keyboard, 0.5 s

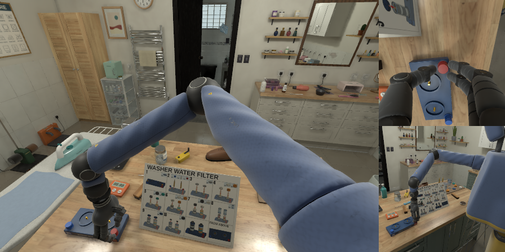R -319 743 401, 0 100 0, -30 0 -96, 25, tips 0 -24 176, 15 23 178, -15 23 178. Base. Camera 808, 0 51 86, 100 0 0

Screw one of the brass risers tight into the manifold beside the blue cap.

> d21 r99 w11 q2 x6 thumb 0 4 -1 index 0 -3 -1 middle 0 -1 0
